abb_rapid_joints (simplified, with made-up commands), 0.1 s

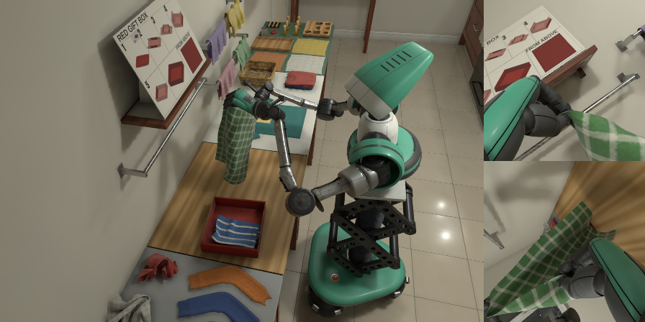R joints 51 28 -20 83 104 -70 99, 592 -72 329, -5 93 37, 44 36 -82, 0, tips 13 42 124, 22 50 125, 3 50 126, -12 46 122, -28 49 109. L joints 80 39 -46 112 25 -58 47, 611 69 480, 76 -25 -60, -57 18 -80, 0, tips 14 -44 124, 22 -50 126, 6 -50 126, -12 -47 122, -28 -49 109. Torso joints 256. Base. Camera 209 1222 1303, 22 -70 -68, -97 -26 -6
T_ROB_R: MoveAbsJ [50.6,28.3,-19.9,82.8,104.2,-70.5,98.5], v10, fine, tool0;
T_ROB_R: g_MoveTo 0.0;
T_ROB_R: Set_thumb [13.4,42.3,124.3];
T_ROB_R: Set_index [22.0,49.5,125.4];
T_ROB_R: Set_middle [3.5,49.8,125.9];
T_ROB_R: Set_ring [-12.2,46.5,121.9];
T_ROB_R: Set_little [-27.8,49.3,109.4];
T_ROB_L: MoveAbsJ [79.6,38.8,-46.3,111.9,25.2,-58.3,47.5], v10, fine, tool0;
T_ROB_L: g_MoveTo 0.0;
T_ROB_L: Set_thumb [14.2,-44.3,123.8];
T_ROB_L: Set_index [22.5,-50.5,125.8];
T_ROB_L: Set_middle [5.7,-50.1,125.8];
T_ROB_L: Set_ring [-12.4,-46.8,121.8];
T_ROB_L: Set_little [-27.6,-49.3,109.1];
Set_torso [256.3];
Set_base [0.0,0.0,0.0];

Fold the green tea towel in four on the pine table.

T_ROB_R: MoveAbsJ [51.6,31.0,-20.4,86.1,98.6,-67.1,98.6], v150, fine, tool0;
T_ROB_R: Set_thumb [21.3,85.0,96.9];
T_ROB_R: Set_index [17.6,24.4,111.7];
T_ROB_R: Set_middle [5.6,35.9,117.3];
T_ROB_R: Set_ring [-12.2,46.4,122.0];
T_ROB_R: Set_little [-27.7,49.3,109.4];
T_ROB_L: MoveAbsJ [79.8,37.4,-47.2,109.9,22.9,-59.8,47.8], v80, fine, tool0;
T_ROB_L: Set_thumb [21.2,-84.5,97.6];
T_ROB_L: Set_index [17.4,-24.6,112.0];
T_ROB_L: Set_middle [4.8,-36.5,118.3];
T_ROB_L: Set_ring [-12.4,-47.4,121.7];
T_ROB_L: Set_little [-27.6,-49.2,109.1];
